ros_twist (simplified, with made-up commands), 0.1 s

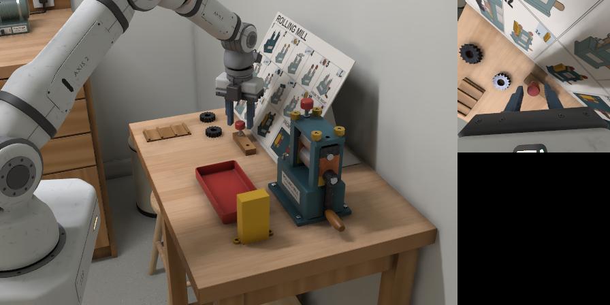R 484 497 906, 0 1 -100, 88 -48 0, 43. Base. Camera 396 -794 1551, 4 87 -49, 100 -6 -3

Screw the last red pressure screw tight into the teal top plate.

twist: {linear: {x: 0.002, y: 0.001, z: -0.014}, angular: {x: 0.02, y: -0.03, z: 0.00}}
gripper: {position: 0.043}
cmd_vel: {linear: {x: 0.000, y: 0.000}, angular: {z: 0.00}}
